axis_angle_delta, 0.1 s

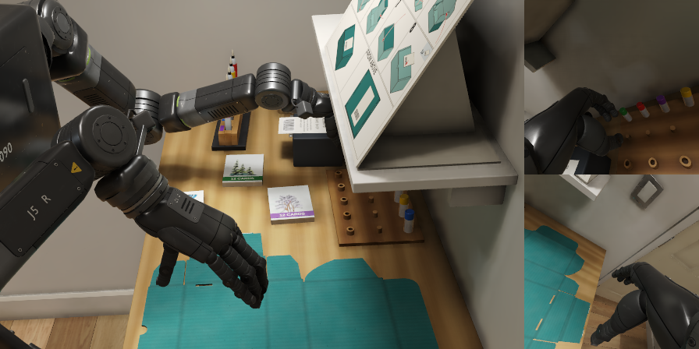R 407 -200 261, 0 0 -100, 100 0 0, 96, tips 15 -12 123, 21 106 124, 4 106 125, -13 107 122, -28 104 102. L 553 430 98, 34 7 -94, -83 -45 -34, 29, tips 14 -25 125, 24 -69 125, 6 -68 125, -10 -40 66, -22 -39 59. Base. Camera 598 -794 807, -17 83 -54, 99 17 -5

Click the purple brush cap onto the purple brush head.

right position: 0.0 0.0 0.0; rotation: -0.94 0.30 0.16 0.1
left position: 3.9 -3.3 -0.8; rotation: -0.53 -0.82 0.19 2.6; gripper: 2.8; thumb: 0.0 -0.1 0.0; index: 0.0 0.0 0.0; ring: 0.0 0.0 -0.1; little: 0.0 0.1 -0.1
base: 0.0 0.0 0.0
